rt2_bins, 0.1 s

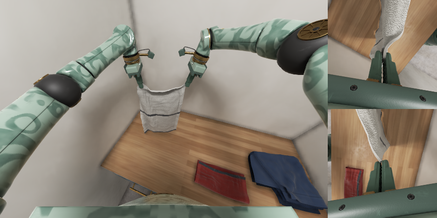R 589 -124 1298, 0 26 -97, 100 0 0, 2. L 583 118 1296, -1 -15 -99, -100 0 1, 5. Base. Head 0 46. Camera 97 0 1616, 70 0 -72, 0 -100 0

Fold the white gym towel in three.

0 128 128 128 128 128 128 255 128 128 128 128 128 128 247 128 128 128 128 128
